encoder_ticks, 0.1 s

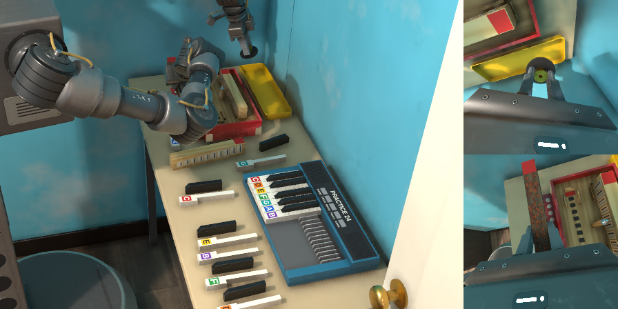R joints 56 1 -64 79 -63 -25 -120, 508 156 117, 9 64 -77, 99 -14 0, 28. L joints 91 8 -128 37 -49 18 95, 771 248 138, 32 0 -95, 57 80 19, 25. Torso joints 756. Base. Camera -70 -1461 1223, 33 71 -62, 92 -40 4
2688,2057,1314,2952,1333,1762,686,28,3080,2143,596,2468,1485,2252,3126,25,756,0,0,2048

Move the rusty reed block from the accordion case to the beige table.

2651,2035,1286,3020,1343,1696,738,0,3081,2145,597,2471,1485,2250,3127,0,757,0,0,2048
